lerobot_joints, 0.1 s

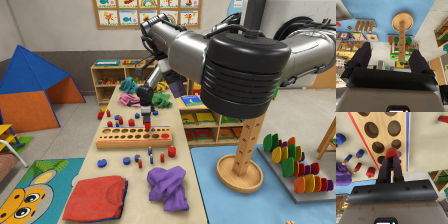R joints 64 36 -104 80 72 -59 54, 515 -235 153, -1 0 -100, -4 -100 0, 11. L joints 92 41 -87 117 115 -102 -111, 381 162 528, -40 7 -91, -18 -98 0, 94. Torso joints 537. Base. Camera 463 700 754, -7 -86 -51, -100 8 0
{"right_j1.pos": 63.5, "right_j2.pos": 35.9, "right_j3.pos": -104.0, "right_j4.pos": 79.6, "right_j5.pos": 71.6, "right_j6.pos": -58.5, "right_j7.pos": 54.1, "right_grip.pos": 11, "left_j1.pos": 91.9, "left_j2.pos": 41.2, "left_j3.pos": -87.1, "left_j4.pos": 117.3, "left_j5.pos": 115.4, "left_j6.pos": -102.1, "left_j7.pos": -111.1, "left_grip.pos": 100, "t1.pos": 537.4, "forward.pos": 0.0, "left.pos": 0.0, "turn_left.pos": 0.0}

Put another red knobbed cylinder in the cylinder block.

{"right_j1.pos": 63.6, "right_j2.pos": 28.9, "right_j3.pos": -103.0, "right_j4.pos": 69.4, "right_j5.pos": 75.0, "right_j6.pos": -58.6, "right_j7.pos": 49.8, "right_grip.pos": 0, "left_j1.pos": 91.9, "left_j2.pos": 41.2, "left_j3.pos": -87.1, "left_j4.pos": 117.3, "left_j5.pos": 115.4, "left_j6.pos": -102.1, "left_j7.pos": -111.1, "left_grip.pos": 100, "t1.pos": 537.1, "forward.pos": 0.0, "left.pos": 0.0, "turn_left.pos": 0.0}
